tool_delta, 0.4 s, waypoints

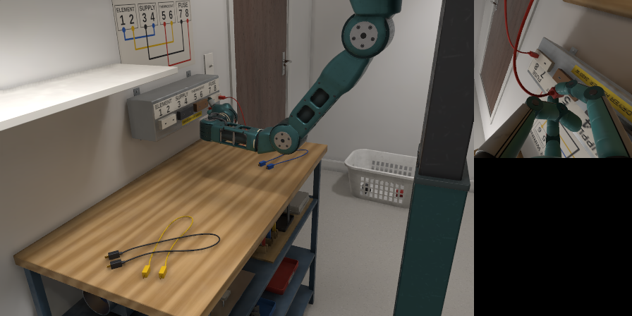R -95 399 1429, -28 1 96, -96 0 -28, 21, tips 0 30 106, 12 7 150, -11 6 149. Base. Camera 603, -1 39 92, 100 4 0

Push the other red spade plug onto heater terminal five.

R498511512500499500485i484491489m515491490 B500500500
